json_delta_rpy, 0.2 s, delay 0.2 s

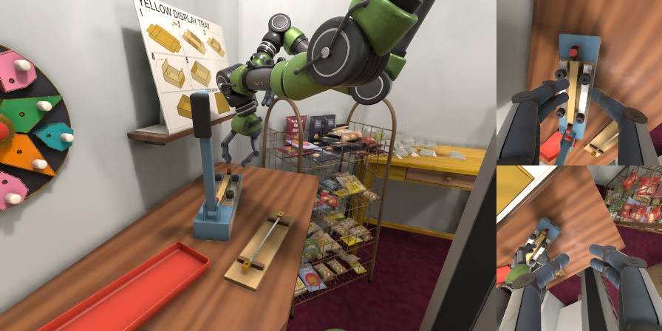R 524 -251 294, 0 0 -100, -48 -88 0, 30, tips 0 -24 146, 12 23 147, -12 23 147. L 546 -92 132, 25 7 -97, -93 -26 -26, 30, tips 0 24 145, 12 -23 146, -12 -23 146. Base. Camera 272 569 382, 31 -88 -35, -94 -34 2

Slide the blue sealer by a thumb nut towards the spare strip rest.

{"right": {"position": {"x": 2.7, "y": 0.1, "z": -1.2}, "rotation": {"roll": 0.0, "pitch": 0.1, "yaw": 0.0}}, "left": {"position": {"x": 2.3, "y": 0.1, "z": -1.3}, "rotation": {"roll": 0.0, "pitch": 0.1, "yaw": 0.0}}, "base": {"forward": 0.3, "left": -0.1, "turn_left": 0.0}}
